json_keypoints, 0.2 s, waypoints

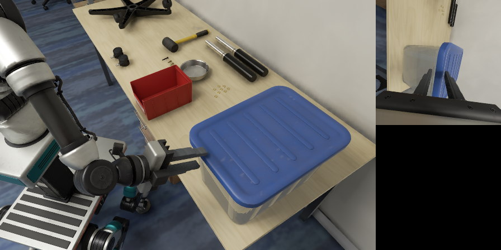R -11 -613 246, 63 -61 -48, 34 -33 88, 40. Camera -366 -703 808, 62 20 -76, 25 -97 -4
{"arm": {"points": [-86.8, -539.4, 303.2, -21.7, -603.1, 219.6, -1.3, -623.1, 272.2]}}

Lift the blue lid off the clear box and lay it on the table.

{"arm": {"points": [-71.4, -551.6, 296.8, -6.2, -615.6, 213.4, 14.1, -635.6, 266.1]}}
